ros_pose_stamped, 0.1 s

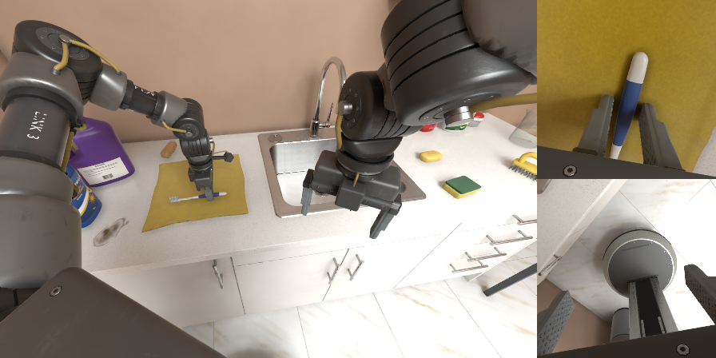R 386 13 246, 0 0 -100, 0 -100 0, 110. L 503 421 17, 0 -1 -100, -82 -57 0, 27. Base. Camera 126 34 558, 67 30 -68, 41 -91 0
right_pose: {position: {x: 0.3863, y: 0.0127, z: 0.2462}, orientation: {x: 1.000, y: 0.000, z: 0.000, w: 0.000}}
right_gripper: {position: 0.1100}
left_pose: {position: {x: 0.5027, y: 0.4207, z: 0.0171}, orientation: {x: 0.885, y: -0.465, z: 0.002, w: 0.002}}
left_gripper: {position: 0.0271}
base: {forward: 0.0000, left: 0.0000, turn_left: 0.000}

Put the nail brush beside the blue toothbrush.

right_pose: {position: {x: 0.3864, y: 0.0127, z: 0.2462}, orientation: {x: 1.000, y: 0.000, z: 0.000, w: 0.000}}
left_pose: {position: {x: 0.5029, y: 0.4209, z: 0.0394}, orientation: {x: 0.885, y: -0.465, z: 0.002, w: 0.002}}
